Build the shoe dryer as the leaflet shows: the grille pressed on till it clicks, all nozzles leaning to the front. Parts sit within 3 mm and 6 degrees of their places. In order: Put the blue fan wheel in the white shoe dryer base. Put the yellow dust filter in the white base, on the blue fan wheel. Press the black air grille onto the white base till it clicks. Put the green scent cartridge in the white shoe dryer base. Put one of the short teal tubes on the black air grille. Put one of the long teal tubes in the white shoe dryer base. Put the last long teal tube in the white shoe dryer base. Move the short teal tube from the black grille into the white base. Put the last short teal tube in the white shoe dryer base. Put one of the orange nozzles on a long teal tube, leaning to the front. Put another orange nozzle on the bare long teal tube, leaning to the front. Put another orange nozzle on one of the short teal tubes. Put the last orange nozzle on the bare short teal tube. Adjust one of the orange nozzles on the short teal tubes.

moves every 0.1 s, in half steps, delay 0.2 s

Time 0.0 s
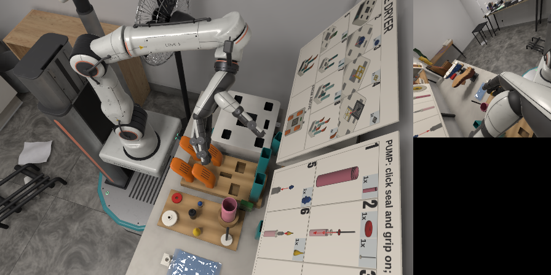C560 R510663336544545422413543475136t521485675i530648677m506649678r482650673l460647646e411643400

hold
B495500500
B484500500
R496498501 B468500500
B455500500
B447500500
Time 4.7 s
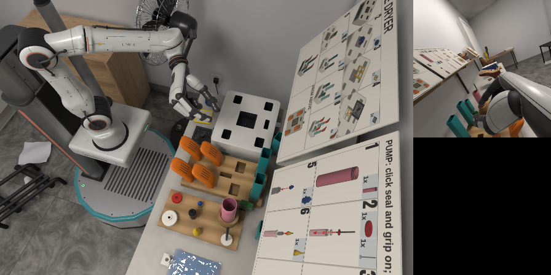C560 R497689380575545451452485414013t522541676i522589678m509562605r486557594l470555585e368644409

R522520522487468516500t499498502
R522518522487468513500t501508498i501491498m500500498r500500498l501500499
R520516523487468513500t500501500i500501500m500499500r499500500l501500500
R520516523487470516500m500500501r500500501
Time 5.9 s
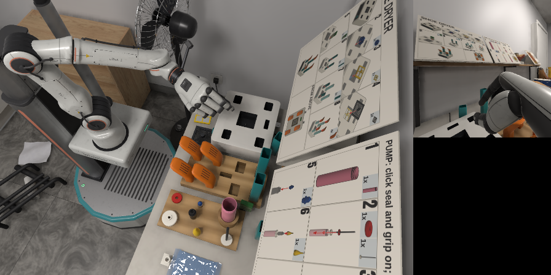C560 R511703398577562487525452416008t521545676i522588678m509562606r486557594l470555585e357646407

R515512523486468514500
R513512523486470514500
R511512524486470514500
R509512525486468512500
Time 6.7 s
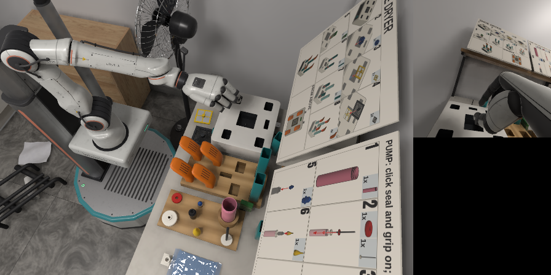C560 R517712411562578504571447453009t521545676i522588678m509562606r486557594l470555585e355646410

R501508523486468512500
R498508523486470512500
R498506523487468509500
R497506524487468509500
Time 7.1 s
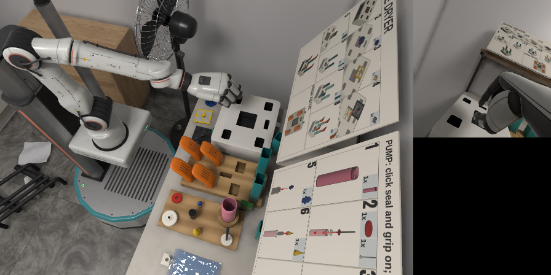C560 R517716417552585508584450479009t521545676i522588678m509562606r486557594l470555585e357645412

R494506520487466509500
R493506522487466509500
R492506520487468509500
R490506518487468509500
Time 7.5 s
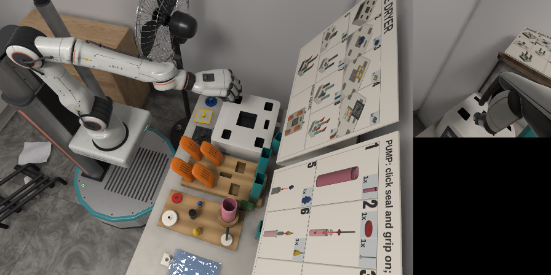C560 R516718422544589510589455502009t521545676i522588678m509562606r486557594l470555585e360645413

R489508517488466510500
R491508515489466509500
R491508515490466507500
R488508515488464508500
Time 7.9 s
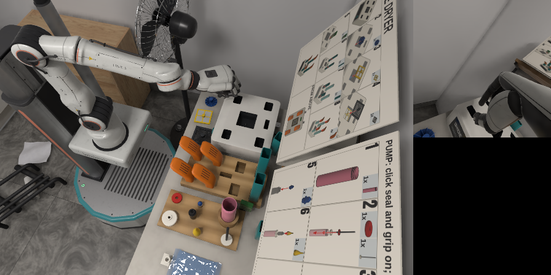C560 R513721427534593510588465532009t521545676i522588678m509562606r486557594l470555585e365644413

R488506515488466508500
R490508514490466507500
R489508512490464507500
R488508510490464507500
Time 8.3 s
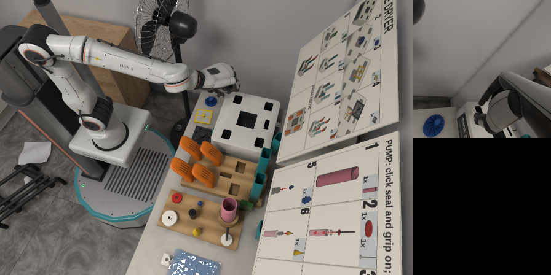C560 R510723431526596509578473557009t521545676i522588678m509562606r486557594l470555585e371643413

R488508510492464506500
R487508513493464507500
R487510513493466507500
R486510512492466506500
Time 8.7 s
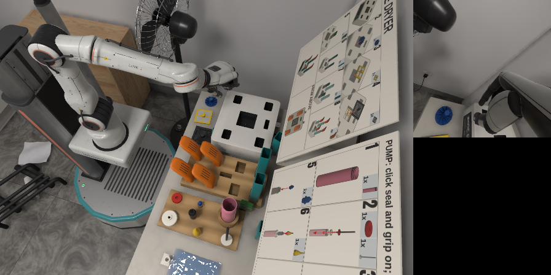C560 R507725433520598507560482578009t521545676i522588678m509562606r486557594l470555585e379643412

R486512512492464506500
R484514513494464506500
R484518513496464508500
R483522511496464508500
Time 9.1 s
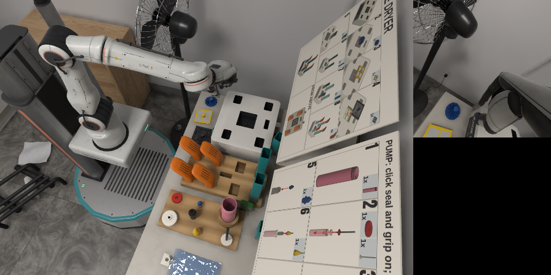C560 R503727436515599505538490592009t521545676i522588678m509562606r486557594l470555585e387644411

R482526512495466511500
R483532511495470511500
R487536509498476511500
R490536507499482510500
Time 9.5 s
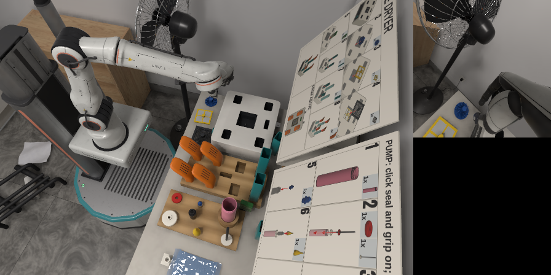C560 R499732439508600503512496599009t521545676i522588678m509562606r486557594l470555585e396645410

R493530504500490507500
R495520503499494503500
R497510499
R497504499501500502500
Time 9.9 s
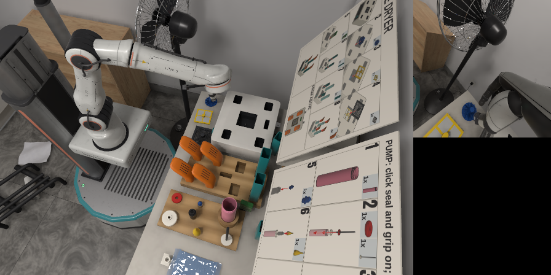C560 R497740440501600502498498600009t521545676i522588678m509562606r486557594l470555585e404647410

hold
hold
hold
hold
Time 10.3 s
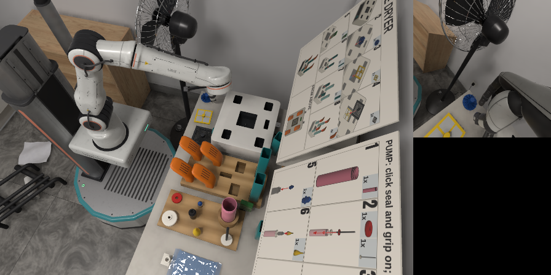C560 R496742440499600503497497600009t521545676i522588678m509562606r486557594l470555585e405648410

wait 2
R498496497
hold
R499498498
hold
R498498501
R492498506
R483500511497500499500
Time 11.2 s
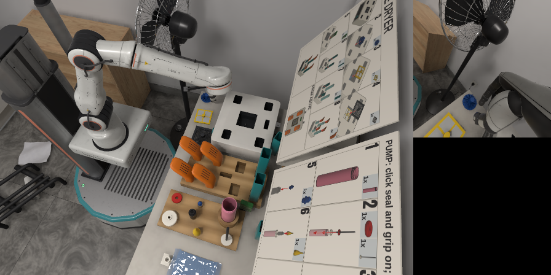C560 R497741440500600503497497600009t521545676i522588678m509562606r486557594l470555585e405648410

R476502518
R474500522498502501500
R477500520
R479500516
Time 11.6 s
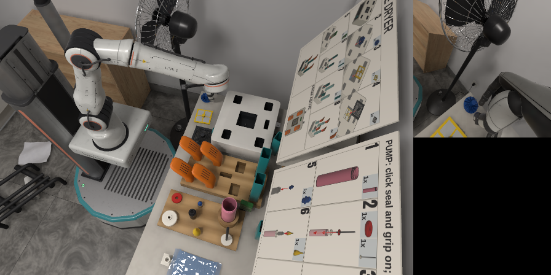C560 R494742443500600501497499600009t521545676i522588678m509562606r486557594l470555585e402647411

R487498509
R493498504
hold
hold
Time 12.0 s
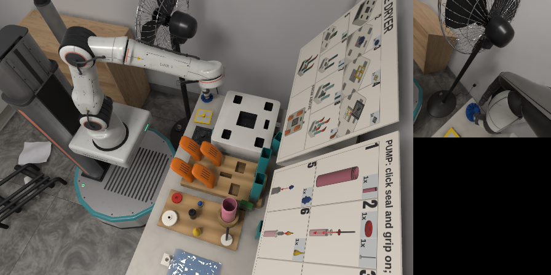C560 R490742446499600501498499600009t521545676i522588678m509562606r486557594l470555585e399646412

hold
R497502499
R496506501
R496508501
R497510499
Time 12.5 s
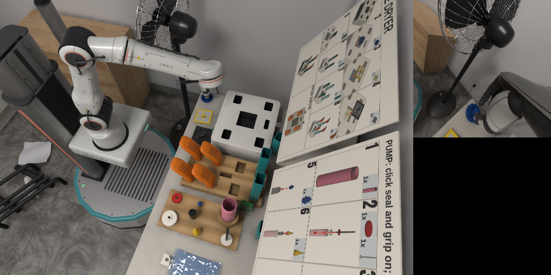C560 R490742446499600501498499600009t521545676i522588678m509562606r486557594l470555585e399646412

R497510499
R499510498
R499510498
R499510498
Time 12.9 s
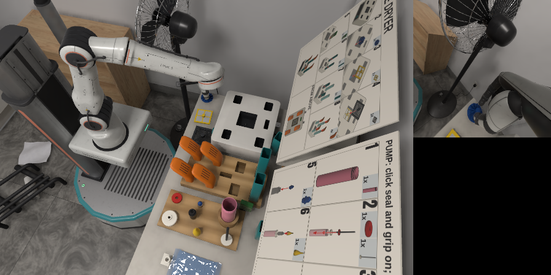C560 R489745447499600501498499600009t521545676i522588678m509562606r486557594l470555585e399646412

R497508499
R498506501
R499498498
R499498498
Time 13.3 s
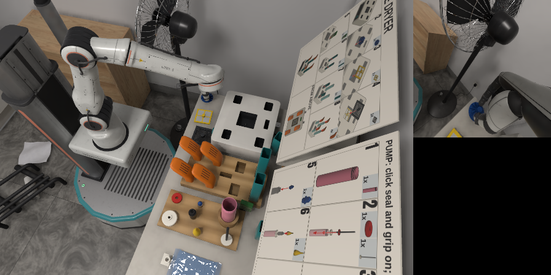C560 R489747447499600501498499600009t521545676i522588678m509562606r486557594l470555585e400646412

hold
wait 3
Rt500501500
Rt500504500i500497500
hold
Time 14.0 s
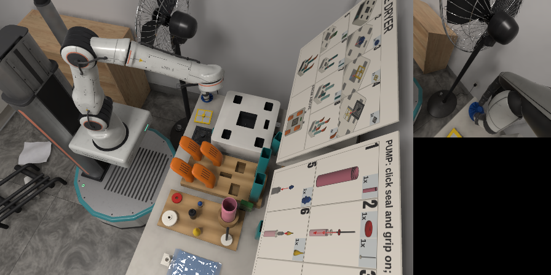C560 R489747447499600501498499600009t521545676i522588678m509562606r486557594l470555585e400646412

Rt500504500i500497500
Rt500504500i500501500
R499500498
Rt500504500
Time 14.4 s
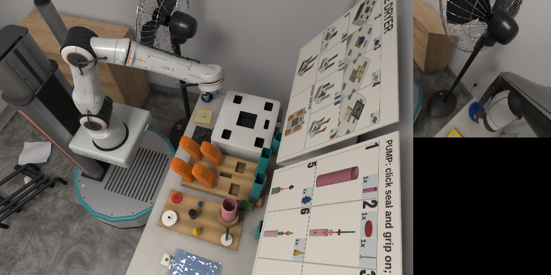C560 R489747447499600501498499600003t521549676i522585678m509562606r486557594l470555585e400646412

Rt500504500
R498502501t500501500
Rt500502499i500497499m500500499r500500499l500500499
R499500498t501505498i501492498m500500496r500500496l500500497
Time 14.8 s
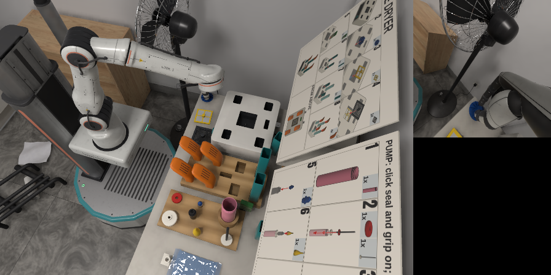C560 R489747447499600501498499600001t521552677i522587678m509562606r486557594l470555585e400646412

R499500498t501508497i501490497m500499495r500500496l501500496
Rm500500495r500500496l501501496
Rt500505499i500495499m500500495r500500496l501501496
Rt500502500i500498500m500500496r500500496
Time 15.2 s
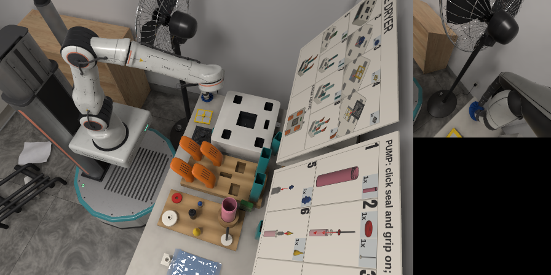C560 R489747447499600501498499600000t522553676i522585677m509562601r486557590l470556581e400646412

R497500499t500503499m500500496r500501496l500501497
R499502498t500504499i500496499m500500496l500501497
Rt501506498i501495498m500500496r499501497
Ri501494498m500500496r499501497l500501497
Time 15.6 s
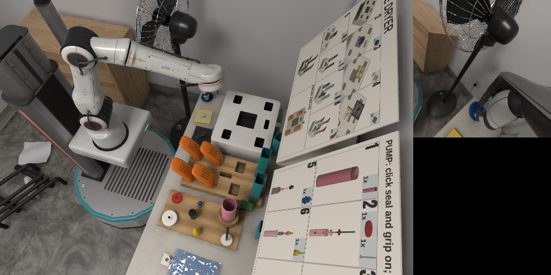C560 R489747447499600501498499600000t521552676i522585678m509562596r486557585l470557577e400646412

Rt500507498i501493498m500501496
Rt500508498i501492498r500502498l500501498
R497500499m500501498r500502498
R497492499l500501499
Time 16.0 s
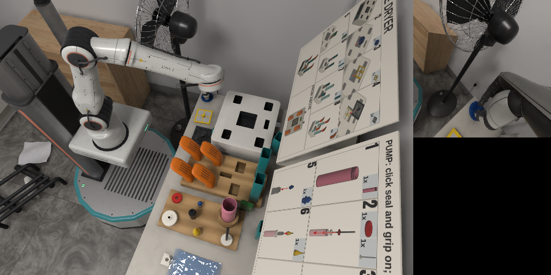C560 R489747447499600501498499600000t522553676i522585678m509563591r486558582l469558574e400646412

R499480498r500502498
R504458492501506502500t501505499i501495499m500500499
R511438483501514502500t501502499i500498499m500500501r499500500
R520432475500524500500m500499502r500499502l501499502
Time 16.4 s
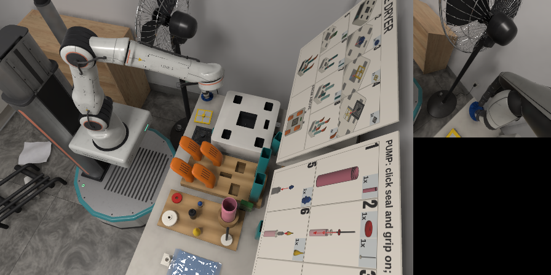C560 R489744447499600501499499600000t521553676i522585678m509564590r486561580l469560573e399646412

R525436469500534500500t500503499i500497499m500499503r500499503
R531444463500538500500t500505499i500496499l501499502
R535448458500536500500i501495499
R538456456500536500500t501506498i501493498m500501499r500501499l501500499
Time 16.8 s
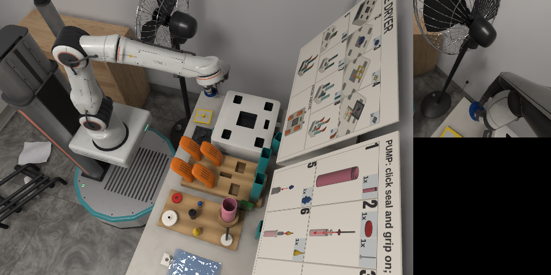C560 R495731441499600502519499598001t521552676i522585678m510563592r486560582l469559574e395645411

R540462452499538498500t501507498i501492498m500501498r500501498l500501498
R543470450499538498500t501508498i501491498r499501497
R547474448499538498500m499500498
R547482448497536499500t501509497
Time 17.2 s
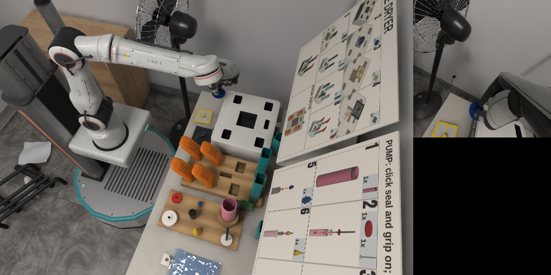C560 R502723433499600502543499590000t521553676i522585678m510563591r486561581l469559574e393644410

R546486446497536499500i502491497l501500499
R547492445498536497500
R549496446498538497500
R549504446499536498500
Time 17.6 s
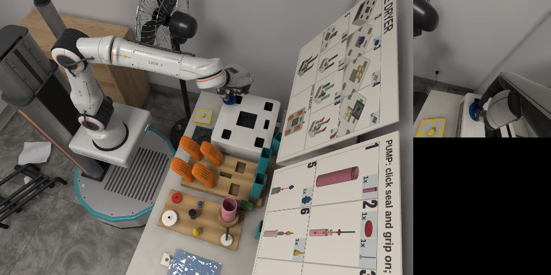C560 R515718420498600502569499573000t521553676i523584678m509563589r485561580l469559572e395645409

R547512448497532499500
R540520452496526498500
R534526461498520497500
R523528473498514497500
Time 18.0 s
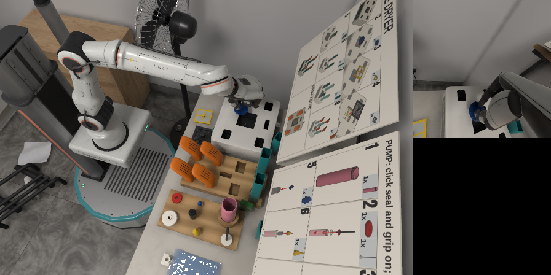C560 R525720409499600502585500553000t521553676i523584678m509563589r485561580l469559572e400646407

R513528484
R504522492
R501514497t501506499i500494499m500501500
R497506499499502498500t501504499i500497499m500500501r500500501l500500501
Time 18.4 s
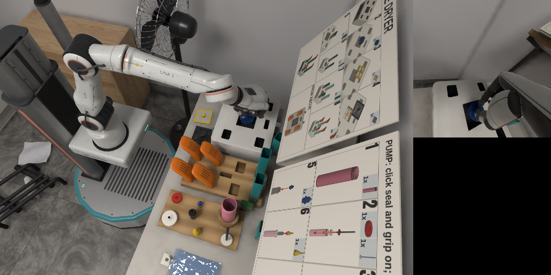C560 R531725404500600502589499545000t521553676i523584678m509563589r485561580l469559572e404647406

Rm500499503r500499502l501499502
Rm500499504r500499503l501499503
Rm500500504r500499503
hold
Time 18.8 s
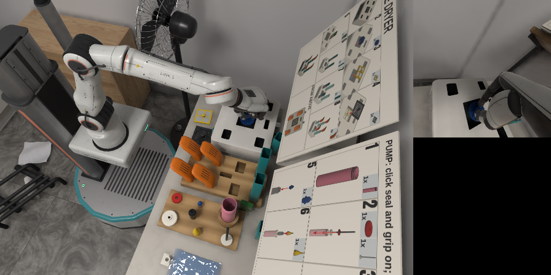C560 R531727404500600501589499545000t522553676i523585678m509563591r485560581l469559574e404647406

hold
Ri500495499m500500501r500500501l501499501
hold
hold
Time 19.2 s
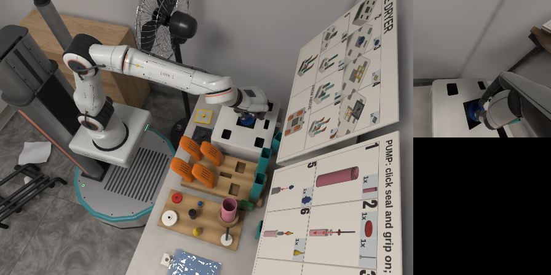C560 R531727404500600501589499545000t522553676i523585678m509563594r485559583l469558575e404647406

hold
R498498501
R498500501501500504500
R498504501499500506500
R498508501
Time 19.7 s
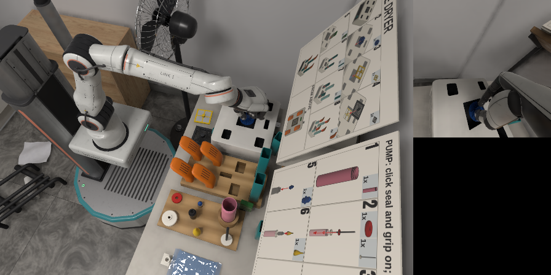C560 R530727404500600501589499545000t522553676i522585678m509563594r486559584l469557576e404647406

R498508501
R497508499
R497510499
R497510499
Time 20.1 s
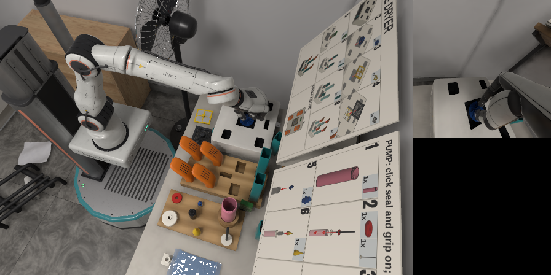C560 R530729404498600501589502545000t522553676i522585678m509563594r486559584l469557576e405648405

R497510499
R500508500
R500508500
R497510499
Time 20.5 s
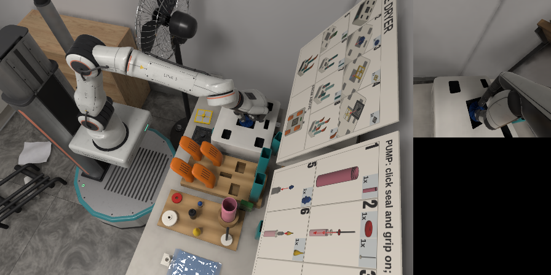C560 R530732404498600501589502545000t522553676i522585678m509563594r486559584l469557576e406648405

R497510499
R497508499t500503500
R497510499
R497510499
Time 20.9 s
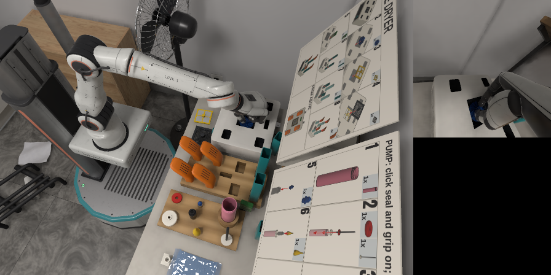C560 R531734404498600501589502545000t522553676i522585678m509563594r486559584l469557576e406648405

R499510498t500505499
R499508498
R498510501
R498510501
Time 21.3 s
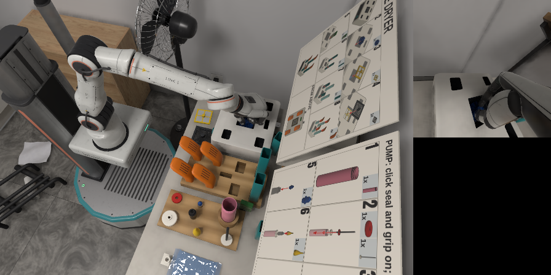C560 R530737404498600501589502545000t522552677i522585678m509563594r486559584l469557576e407648405

hold
Rt500506498i500494499
Rt500507498i501493498m500500499r500500499l501501499
Rt500508498m500500498r500501498l500501498
Ri501493498m500500497r500501497
Rt500504499i500497499m500500499r500500499l501500500
